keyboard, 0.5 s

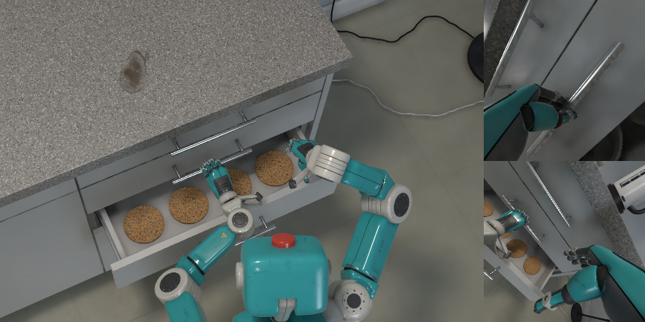R 200 1505 722, 0 100 -1, -44 1 90, 63, tips 10 -8 81, 14 69 82, 3 70 83, -8 70 80, -19 69 68. L 27 1681 798, -36 59 73, 26 81 -52, 1, tips 10 -27 83, 14 -39 84, 3 -38 83, -8 -40 81, -18 -43 72. Camera 2328, 5 90 43, 100 -6 0

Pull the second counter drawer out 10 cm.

R> r1 s1 L> d28 r1 s56 x1 thumb 4 -19 -18 index -2 12 -9 middle 1 7 -4 ring 1 4 -2 little 0 2 -1
